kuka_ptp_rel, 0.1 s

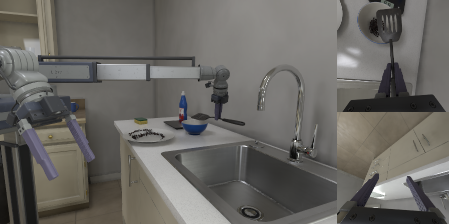R joints 0 4 15 0 -55 0, 606 -171 143, 57 0 -82, 0 100 0, 80. L joints 26 204 203 -23 -86 -53, 750 615 119, -11 38 -92, 48 83 28, 8. Torso joints 759. Camera 938 -457 308, -39 91 -15, 92 40 0

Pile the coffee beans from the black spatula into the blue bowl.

L: PTP_REL {A1 0.68, A2 3.6, A3 3.6, A4 0.81, A5 -0.41, A6 -4.36}
L: GRIP(0.0)
